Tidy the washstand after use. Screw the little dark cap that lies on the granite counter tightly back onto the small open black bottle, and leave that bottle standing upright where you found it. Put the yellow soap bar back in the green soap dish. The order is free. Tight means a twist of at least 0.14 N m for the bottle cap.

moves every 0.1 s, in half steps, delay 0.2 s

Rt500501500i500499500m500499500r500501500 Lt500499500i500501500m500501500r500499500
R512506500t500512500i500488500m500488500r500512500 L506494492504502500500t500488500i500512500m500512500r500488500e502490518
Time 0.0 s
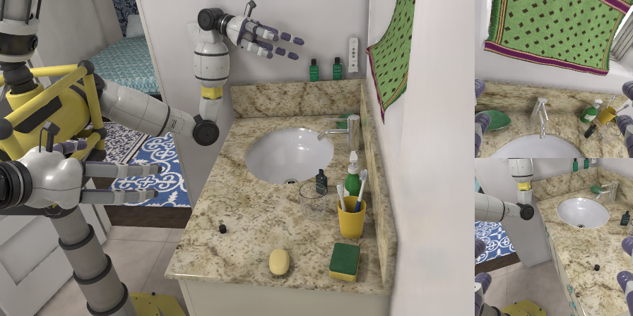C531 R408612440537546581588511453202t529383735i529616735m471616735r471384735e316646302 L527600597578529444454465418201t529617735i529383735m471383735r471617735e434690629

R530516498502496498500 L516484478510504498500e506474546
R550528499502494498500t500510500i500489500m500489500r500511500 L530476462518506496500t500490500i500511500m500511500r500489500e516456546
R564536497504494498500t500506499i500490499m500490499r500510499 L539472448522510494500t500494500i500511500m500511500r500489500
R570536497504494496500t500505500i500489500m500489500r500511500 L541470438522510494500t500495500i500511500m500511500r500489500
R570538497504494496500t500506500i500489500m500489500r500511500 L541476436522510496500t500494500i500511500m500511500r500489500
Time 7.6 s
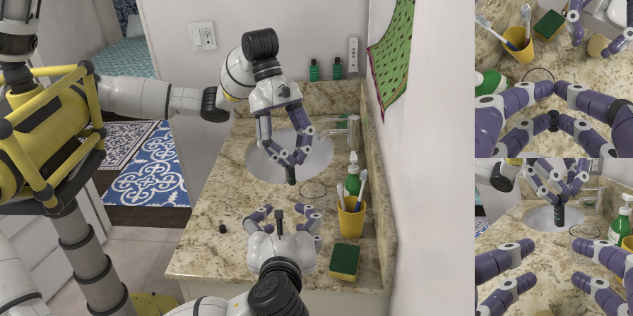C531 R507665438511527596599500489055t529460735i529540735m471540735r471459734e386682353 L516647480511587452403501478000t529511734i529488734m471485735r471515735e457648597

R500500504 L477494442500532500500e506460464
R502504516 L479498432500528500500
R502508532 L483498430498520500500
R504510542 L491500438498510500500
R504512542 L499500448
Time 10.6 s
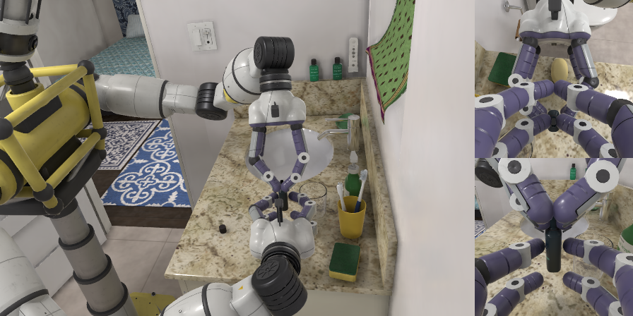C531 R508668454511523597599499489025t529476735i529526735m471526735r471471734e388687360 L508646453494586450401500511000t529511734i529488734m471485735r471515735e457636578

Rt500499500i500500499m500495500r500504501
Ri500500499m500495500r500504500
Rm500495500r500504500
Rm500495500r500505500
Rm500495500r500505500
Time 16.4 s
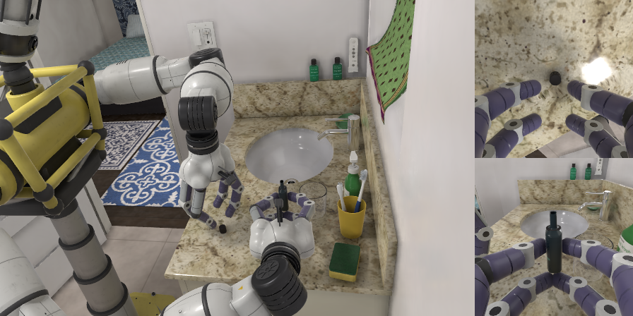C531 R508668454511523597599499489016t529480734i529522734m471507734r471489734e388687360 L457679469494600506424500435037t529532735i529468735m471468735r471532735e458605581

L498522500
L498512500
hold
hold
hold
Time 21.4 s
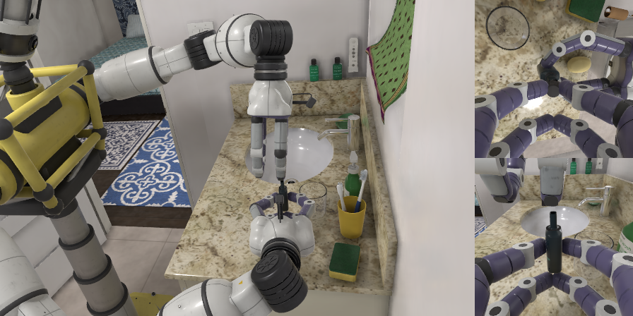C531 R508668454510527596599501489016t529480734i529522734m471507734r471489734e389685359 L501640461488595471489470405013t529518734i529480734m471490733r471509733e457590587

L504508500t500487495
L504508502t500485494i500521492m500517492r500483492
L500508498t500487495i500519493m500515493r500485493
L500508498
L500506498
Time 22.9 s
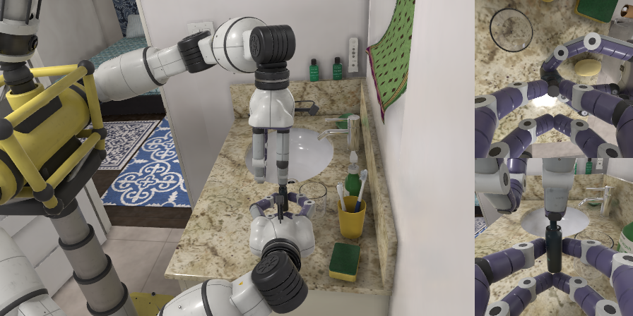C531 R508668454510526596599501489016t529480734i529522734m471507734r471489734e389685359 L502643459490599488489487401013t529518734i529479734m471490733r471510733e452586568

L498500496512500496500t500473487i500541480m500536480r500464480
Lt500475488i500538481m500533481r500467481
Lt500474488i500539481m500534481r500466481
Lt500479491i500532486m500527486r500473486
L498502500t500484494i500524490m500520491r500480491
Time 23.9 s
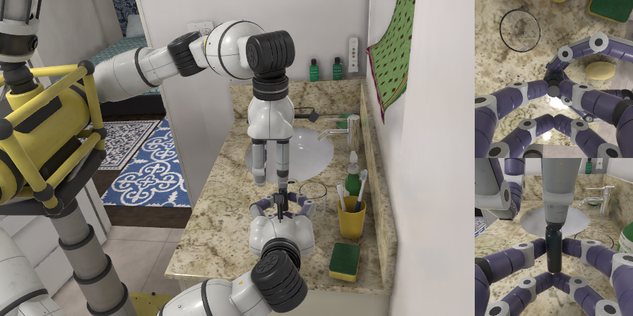C531 R508668454510527596599501489016t529480734i529522734m471507734r471489734e389685359 L502645459492600499489498401013t529519735i529480734m471490733r471510733e448584558

L502500508500536500500t500486494i500521492m500517492r500483492
L504502510500546498500t500483492i500525489m500521489r500479489
L506502512500558498500t500480491i500529487m500525487r500475487e500496498
L508500514502570498500t500478490i500533485m500529485r500471485e498498494
L510500512502578498500t500475488i500537482m500532482r500468482e498502492
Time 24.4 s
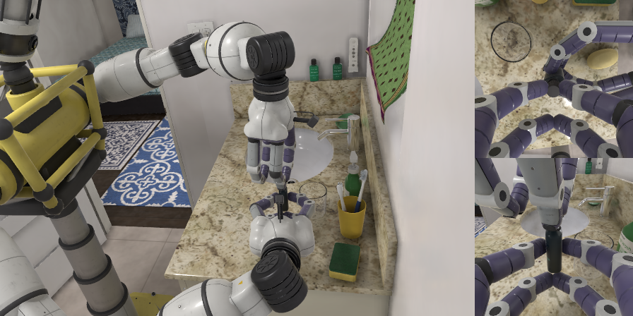C531 R508668454510527596599501489016t529480734i529522734m471507734r471489734e389685359 L502646461493600501458498409013t530518734i529479734m471490733r471510733e449585559

L514502512502586498500t500473487i500540480m500536480r500464480e496498496
L516500510502588498500e496498496
L518500508502586498500i500540479e498502498
L518500504500588498500
L520500500500588498500e498498500
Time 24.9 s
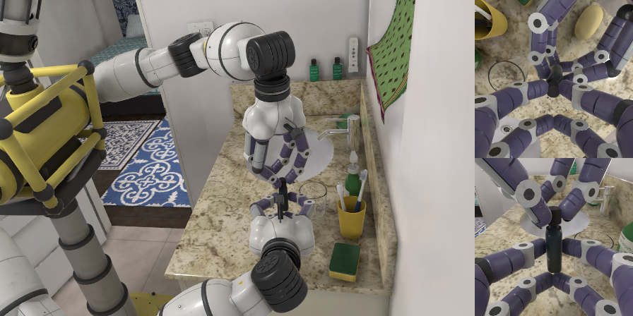C531 R508668454510527596599501489016t530480734i529522734m471507734r471489734e389685359 L506646464497600506406499467012t530518734i529480734m471491733r471509733e449585558

L518500498502586496500e498496500
L518498494502586496500e498500502
L516500490500586498500e498498502
L516500488500586498500
L514500486500588496500
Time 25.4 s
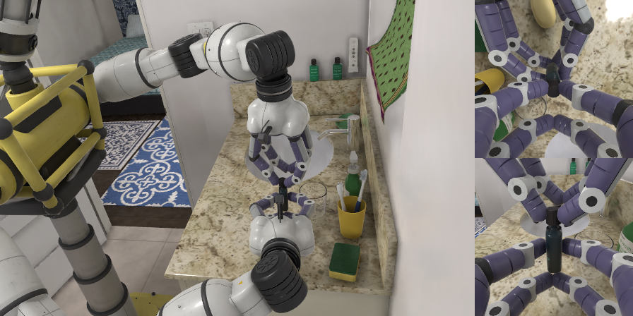C531 R508668454510527596599501489016t530480734i529522734m471507734r471489734e389685359 L511646464503600506413500550012t530518734i529480734m471491733r471509733e449585558

L510500484500588496500
L508498484498584498500e504502504
L506498484498578498500e504500504
L502498484500572498500e500500504
L500500486500564498500e502504502
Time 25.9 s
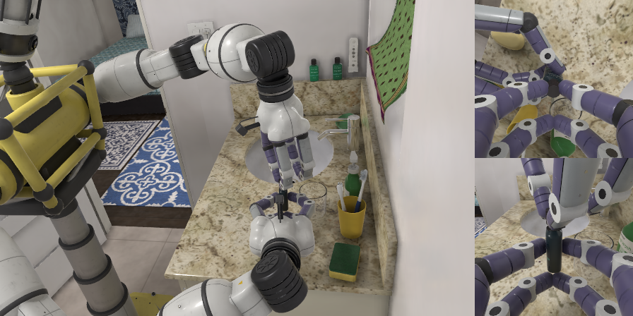C531 R508668454510527596599501489016t530480734i529522734m471507734r471489734e389685359 L515646459508600500487501599012t530518734i529480734m471491733r471509733e449586558

L498498486500558498500e502504502
L498500490498550498500e504502502
L498500494498540500500t500486494i500521491m500519491r500481491
Lt500501500i500501500m500501500r500499500
L500498500500502500500t500502500i500498500m500498500r500502500
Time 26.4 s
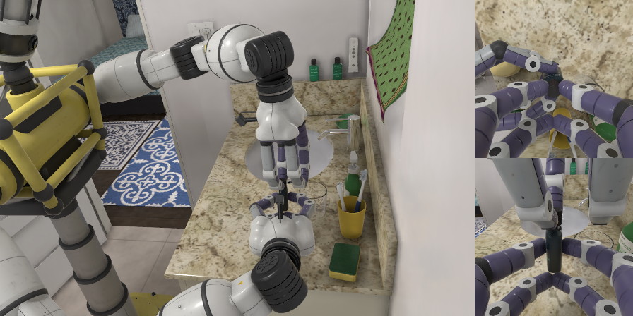C531 R508668454510527596599501489016t530480734i529522734m471507734r471489734e389685359 L514646456508600496537501593012t530518734i529480734m471491733r471509733e449587558

Lt500504500i500496500m500496500r500504500
L500500498t500509500i500490500m500486500r500514500
Lt500512500i500487501m500484501r500516501
L500500500t500507500i500493501r500514501
Lt500501500i500500501m500493501
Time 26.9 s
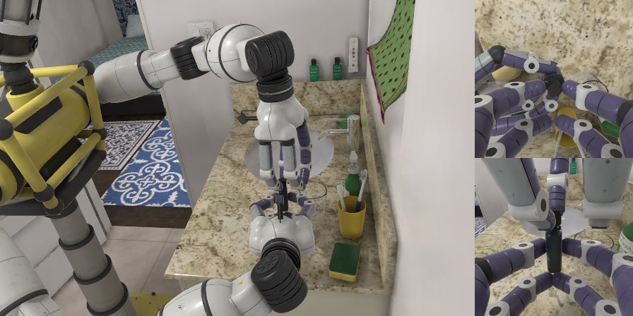C531 R508668454510527596599501489016t530480734i529522734m471507734r471489734e389685358 L514646455507600495541501591027t530526735i529473734m471482733r471518733e449587559

L502500502500492500500i500503500
L502500504500478500500t500498500
L502500508500464502500m500499500r500501500
L502500510500454502500
L502500512500446500500
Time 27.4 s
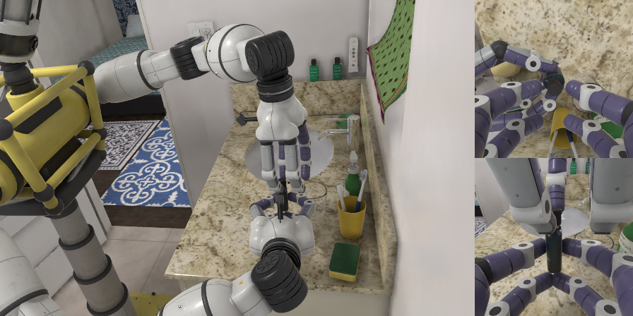C531 R508668454510527596599501489016t530480734i529522734m471507734r471489734e389685358 L515646456508600496530502595034t530530735i529470735m471472734r471529734e449587558

L500502514502434500500e498492498
L496500516502422502500e494488500
L494498516500416502500e498494496
L492500518500412502500e498496498
L490502516500412502500e498494498
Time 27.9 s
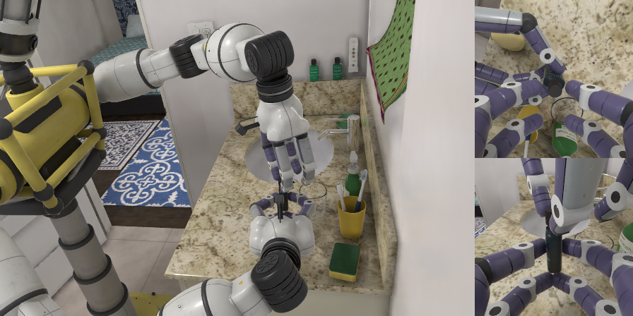C531 R508668454510527596599501489016t530480734i529522734m471507734r471489734e389685359 L514646460508600501467501594033t530529735i529470735m471471734r471529734e449586558

L486500514500412502500e498492500
L482498510500414504500e492478496
L482500508500412504500e492478494
L482498504500410504500e494488496
L482498502500412502500e492478498
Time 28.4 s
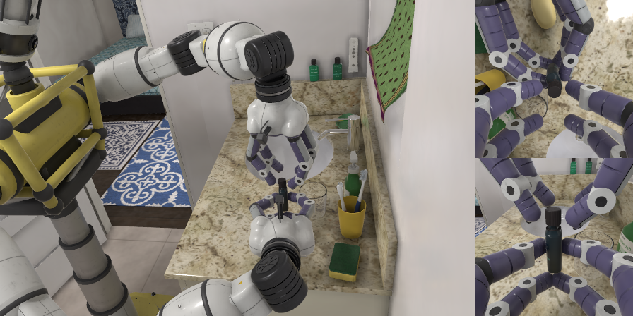C531 R508668454510527596599501489016t530480734i529522734m471507734r471489734e389685359 L510646464502600506404501527033t530529735i529470735m471471734r471529734e448582559

L482500500500414502500e494478494
L480498494500412502500e496490496
L482500492500414504500e496496498
L486500490498416504500e500496498
L488498490498424502500e502496502
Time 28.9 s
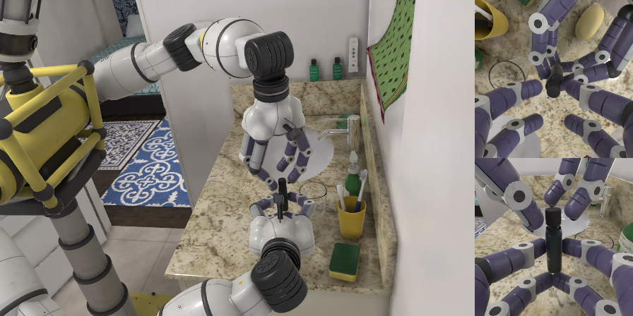C531 R508668454510527596599501489016t530480734i529522734m471507734r471489734e389685359 L505646463496600506413500450033t530529735i529470735m471471734r471529734e447578558

L490498490500432502500e500498502
L494500488500438502500e498498500
L496500488500446502500
L496500490500452500500
L496500490498460500500
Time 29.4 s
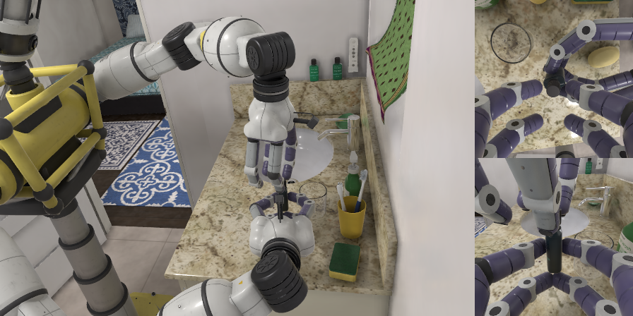C531 R508668454510527596599501489016t530480734i529522734m471507734r471489734e389685359 L502646460492600501470499405033t530529735i529470735m471471734r471529734e446577557

L498498496498478500500
hold
hold
Rt500526488
L500502500
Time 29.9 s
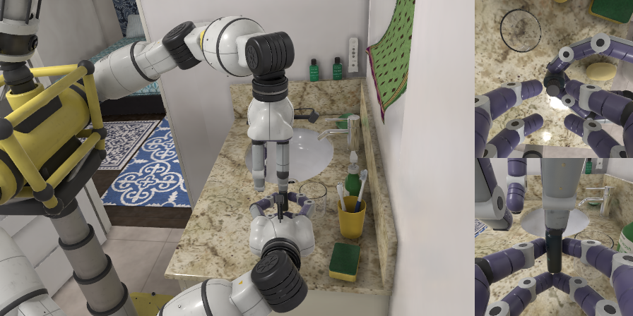C531 R508668454510527596599501489016t530480734i529522734m471507734r471489734e389685359 L502646459492600499489498401033t530529735i529470735m471471734r471529734e446577559

L500504500500500502500
L500504500t500495500i500505500m500505500r500496500
L500504500500500502500
L500502500t500495500i500505500r500496500
Lt500495500i500505500m500505500r500496500
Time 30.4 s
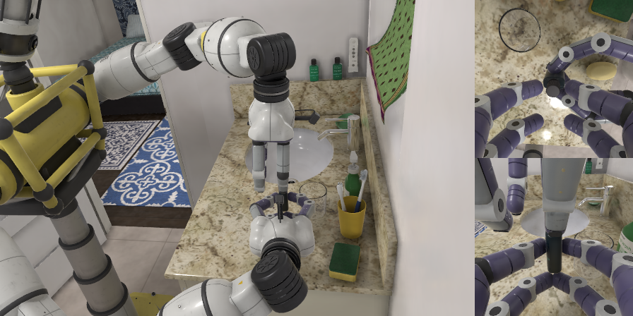C531 R508668454510527596599501489016t530480734i529522734m471507734r471489734e389685359 L502646459491600499489498401026t530525735i529473735m471474734r471527734e446578558

Lt500495500i500505500m500505500r500496500
Lt500495500i500505500m500505500r500496500
Lt500499500i500501500m500505500r500496500
Lm500505500r500496500
Lm500505500r500496500
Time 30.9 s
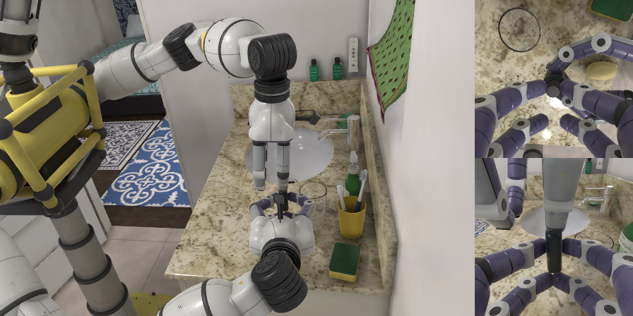C531 R508668454510527596599501489016t530480734i529522734m471507734r471489734e389685359 L502646459491600499489498401017t530520735i529477735m471480734r471522734e446578558

Lm500505500r500496500
Lm500505500r500496500
Lm500505500r500496500
Lm500505500r500495500
Lm500503500r500495500
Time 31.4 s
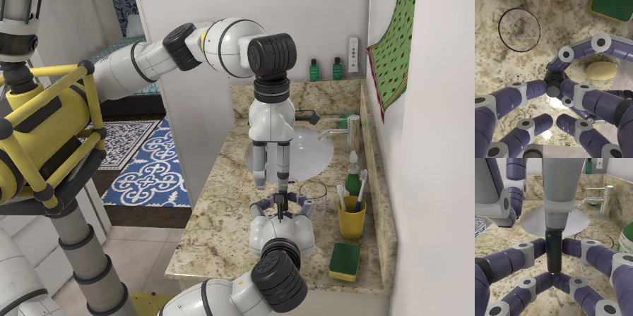C531 R508668454510527596599501489016t530480734i529522734m471507734r471489734e389685359 L502646459491600499489498401018t530521735i529477735m471488735r471516734e446578558

Lr500495500
Lt500494498i500508497m500507497r500494497
Lt500484493i500524490m500523489r500479490
Lt500474488i500537482m500536480r500466481
L500500500500502500500t500472486i500541479m500540476r500462478
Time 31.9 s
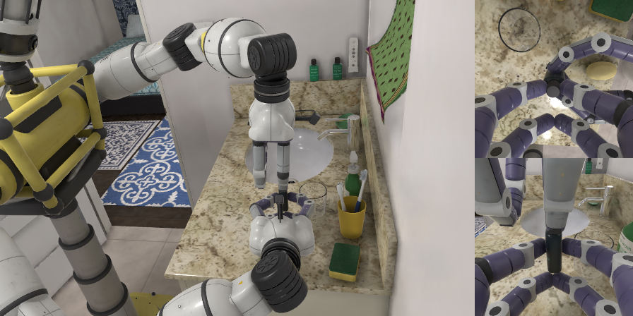C531 R508668454510527596599501489016t530480734i529522734m471507734r471489734e389685359 L502646459491600499489498401016t530520735i529478735m471490735r471512734e446578558

L500500502500514500500i500540480m500539477
L502500506500530500500
L502500510500544498500e500496502
L504500512500552498500e498496504
L506498514500564498500
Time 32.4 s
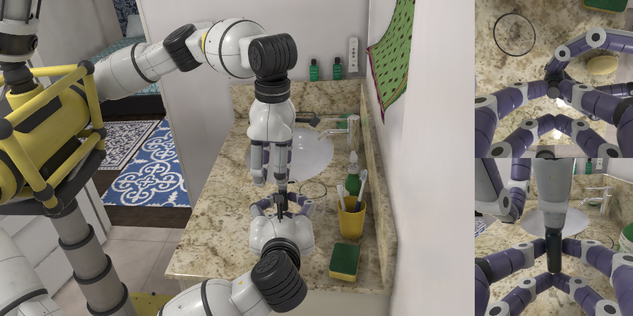C531 R508668454510527596599501489016t530480734i529521733m471507734r471489734e389685359 L502647460491600500473498404012t530518734i529480734m471492734r471511733e447578558

L510500514500574498500
L514500514500580498500e500502498
L516500512500586498500e498498498
L518498510500588498500e500500498
L520500506500586496500e502502500
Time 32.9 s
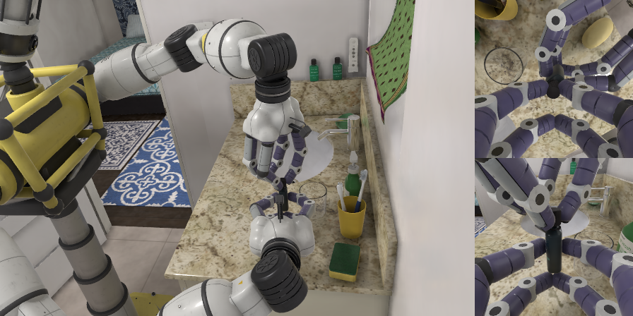C531 R508668454510527596599501489016t530480734i529521733m471507734r471489734e389685358 L505647464494600504417498444012t530518734i529480734m471492734r471511733e447579558

L522500502500586496500e500502500
L520498500500588496500e502502498
L520498496500586496500e502502498
L520500492500586496500e500502502
L518498488500584496500e500502504
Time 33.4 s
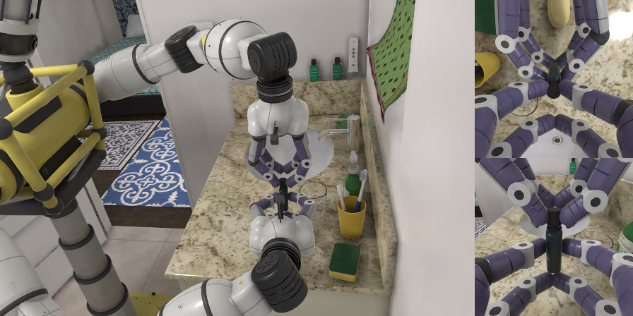C531 R508668454510527596599501489016t530480734i529522733m471507734r471489734e389685359 L510647465501600506404499527012t530518734i529480734m471492734r471511733e447580558

L516498486498586496500e504502504
L512498486498580498500
L510500488500570498500
L508500488500564496500
L504500486498556498500
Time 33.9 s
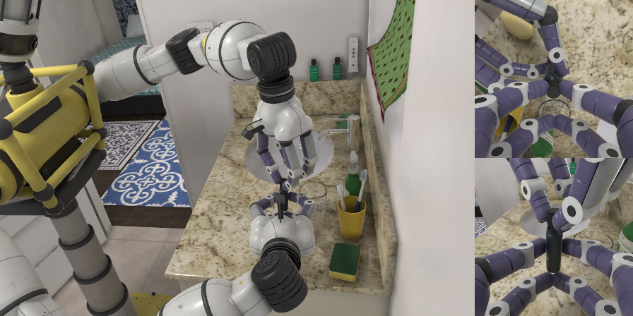C531 R508668454511527596599501489016t530480734i529522733m471507734r471489734e389685359 L515647461507600502459501591012t530518734i529480734m471492734r471511733e448582558

L504498488498552498500e502498504
L504498490500546498500
L502498490500540498500
L500500492498536498500
Ri501460480 L500500492498532498500
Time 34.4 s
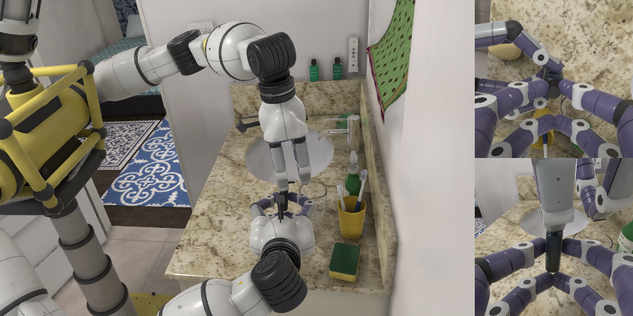C531 R508668454511527596599501488016t531480734i529521733m471507734r471489734e389685358 L516647458508600498503502600011t531518734i529480734m471492734r471511733e448583559

Ri501461480 L500498494500528500500
Ri501461481 L500498494500526500500
Ri502461481 L500500494500524498500
Rt498528487i502462482 L500500496500520498500i501539481
Ri502462482 L498500496500518500500i501539481e498496502
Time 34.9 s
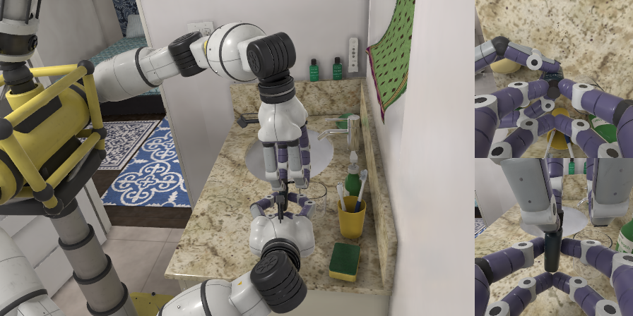C531 R508668454511526596599502488016t531479734i529520732m471507734r471489734e388685358 L515647456508600495531502595011t532518733i529480734m471492734r471511733e449584559

Ri502462482 L500500498500512500500i502539481
Ri502462482 Li502539481
Ri502462482 Li502539481
Ri502462482 Li502539481
Rt499521491i502471488m500470484r500530485 Lt497473488i502539481
